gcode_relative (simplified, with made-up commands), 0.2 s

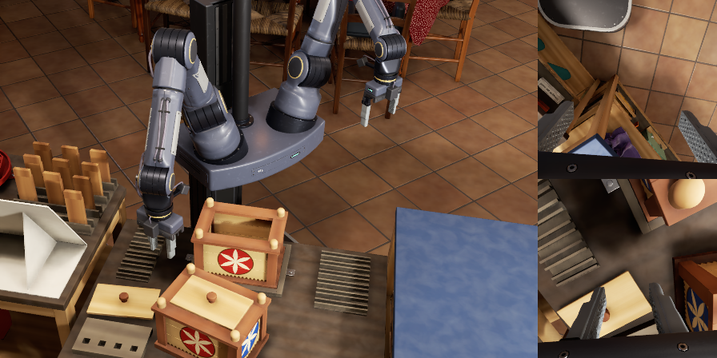R 311 -508 150, 0 1 -100, 94 33 0, 44. L 332 240 282, 0 0 -100, 0 100 0, 110. Base. Camera 1396 -1118 1350, -59 52 -62, 63 77 4

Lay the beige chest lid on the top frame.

T1 G91 G1 X-6.8 Y-40.8 Z-30.9 A-0.2 B0.3 C9.2 S44.5
T2 G91 G1 X0.3 Y-0.5 Z0.0
